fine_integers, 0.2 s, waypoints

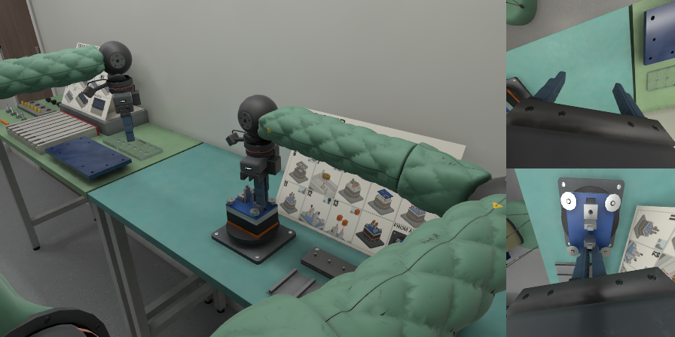R 728 5 980, 0 0 -100, 100 1 0, 7. L 785 459 1064, 0 0 -100, 71 71 0, 88. Camera 6 -389 1487, 77 44 -46, 47 -88 -5
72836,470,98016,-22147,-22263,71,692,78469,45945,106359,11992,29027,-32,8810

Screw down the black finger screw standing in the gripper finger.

72574,568,98074,-26736,-16561,71,0,78453,45942,106368,11993,29027,-29,8810
